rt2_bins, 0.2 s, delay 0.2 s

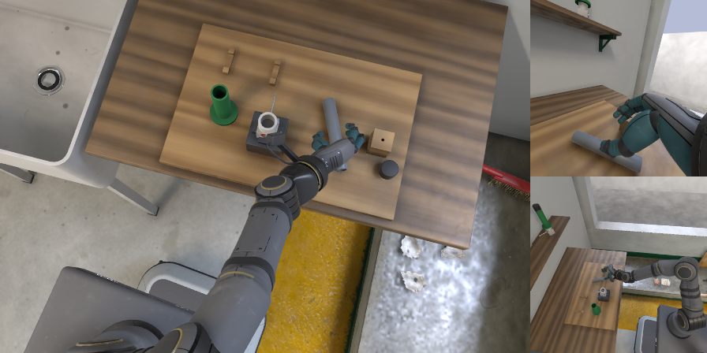R 570 -202 106, 64 19 -75, 46 -87 17, 41, tips 13 13 105, 20 67 106, 5 66 105. Base. Camera 259 -182 961, 22 8 -97, 35 -94 0

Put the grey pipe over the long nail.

0 128 128 128 128 128 128 130 128 125 128 128 128 128 128 130 128 128 128 128
